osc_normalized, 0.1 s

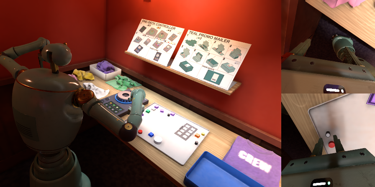R 305 -463 66, 0 0 -100, 95 -31 0, 34. L 366 399 199, 0 1 -100, 0 -100 -1, 110. Base. Camera -576 -834 826, 81 33 -49, 43 -90 11

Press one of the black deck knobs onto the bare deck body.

[-0.001, -0.003, -0.016, 0.000, 0.000, 0.000, 0.38, 0.000, 0.000, 0.000, 0.000, 0.000, 0.000, -1.00, 0.000, 0.000, 0.000]
